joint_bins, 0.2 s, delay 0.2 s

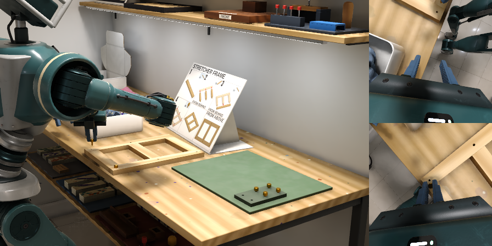R joints 69 6 -90 114 -130 82 55, 324 117 867, 26 32 -91, 79 -61 0, 12. L joints 11 88 -24 125 -77 67 -60, 322 293 889, 0 -42 -91, -100 -1 0, 50. Torso joints 369. Base. Camera -669 -1429 1445, 66 70 -28, 73 -68 1

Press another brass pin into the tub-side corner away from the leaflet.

128 128 128 128 128 127 128 0 128 128 128 128 128 128 128 115 128 128 128 128
